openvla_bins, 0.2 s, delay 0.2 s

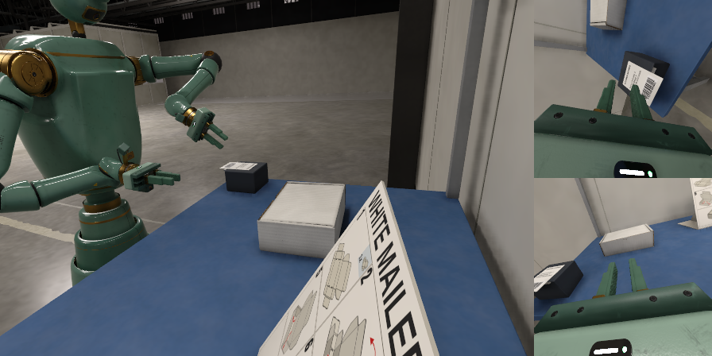R -264 4 849, 96 11 -26, -28 34 -90, 22. L -155 -125 1039, 78 61 -11, -49 72 49, 27. Base. Camera 377, -6 -94 -33

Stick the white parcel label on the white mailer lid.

128 128 128 128 128 128 51 128 128 128 128 128 128 63 110 138 128
